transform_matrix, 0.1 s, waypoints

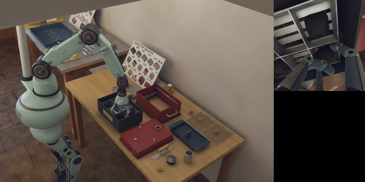R 340 -322 97, -9 -7 -99, -71 -69 12, 60, tips 0 28 102, 36 22 148, -37 21 147. Base. Camera -436 -1523 1301, 49 65 -58, 81 -59 2
matrix: 0.693 -0.715 -0.093 0.340 -0.721 -0.689 -0.072 -0.322 -0.013 0.117 -0.993 0.097; gripper: 0.060; thumb: 0.000 0.028 0.102; index: 0.036 0.022 0.148; middle: -0.037 0.021 0.147
base: 0.000 0.000 0.000

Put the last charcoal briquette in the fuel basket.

matrix: 0.699 -0.710 -0.092 0.342 -0.715 -0.695 -0.071 -0.320 -0.013 0.116 -0.993 0.119; thumb: 0.000 0.029 0.103; index: 0.037 0.021 0.147; middle: -0.038 0.021 0.147
